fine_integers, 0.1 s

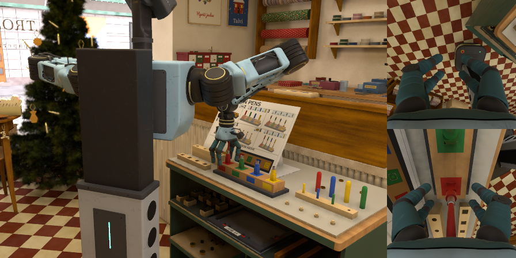R 348 -199 64, 0 0 -100, -84 54 0, 72, tips 19 -44 131, 19 44 131, -19 44 131, -19 -44 131. L 371 281 195, 0 -1 -100, 0 -100 1, 30, tips 18 23 131, 19 -23 131, -19 -23 131, -19 23 131. Base. Camera -896 -510 481, 92 33 -23, 34 -94 1
34811,-19905,6443,15136,-27525,-44,7204,1872,-4433,13083,1857,4392,13080,-1857,4430,13117,-1857,-4427,13136,37056,28107,19485,31349,49,4,3015,1807,2300,13058,1857,-2335,13111,-1857,-2261,13126,-1857,2280,13117,0,0,0

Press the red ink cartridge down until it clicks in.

35106,-19626,6217,15126,-27541,-51,7273,1872,-4432,13044,1857,4440,13040,-1857,4404,13050,-1857,-4379,13051,37078,28088,19468,31339,48,-1,3003,1807,2377,13054,1857,-2325,13116,-1857,-2236,13118,-1857,2309,13124,-7,-10,-2
